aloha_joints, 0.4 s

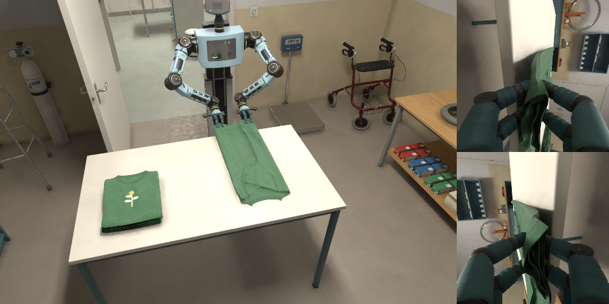R joints 59 29 -119 101 -28 -82 -59, 503 -95 40, 96 3 -28, -28 -1 -96, 2, tips 18 -11 128, 19 7 127, -19 8 128, -19 -8 128. L joints 65 23 -128 101 -20 -89 -52, 496 95 40, 96 3 -28, 28 0 96, 1, tips 19 11 129, 19 -6 128, -19 -8 129, -19 9 129. Torso joints 736. Base. Camera 2198 -351 1215, -77 14 -63, 20 98 -2
[1.136, 0.397, -2.227, 1.756, -0.341, -1.557, -0.907, 0.01, 0.019, 0.011, 0.129, 0.019, -0.006, 0.128, -0.019, -0.008, 0.129, -0.019, 0.009, 0.129, 1.024, 0.512, -2.077, 1.765, -0.497, -1.423, -1.024, 0.02, 0.018, -0.011, 0.128, 0.019, 0.007, 0.127, -0.019, 0.008, 0.128, -0.019, -0.008, 0.128, 0.736, 0.000, 0.000, 0.000]

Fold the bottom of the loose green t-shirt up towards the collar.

[1.274, 0.524, -2.150, 2.055, -0.131, -1.558, -1.059, 0.00, 0.018, -0.009, 0.119, 0.019, 0.022, 0.110, -0.019, 0.021, 0.109, -0.019, -0.021, 0.109, 1.145, 0.634, -2.005, 2.064, -0.245, -1.439, -1.203, 0.00, 0.019, 0.007, 0.119, 0.019, -0.019, 0.111, -0.019, -0.020, 0.110, -0.019, 0.019, 0.110, 0.736, 0.000, 0.000, 0.000]
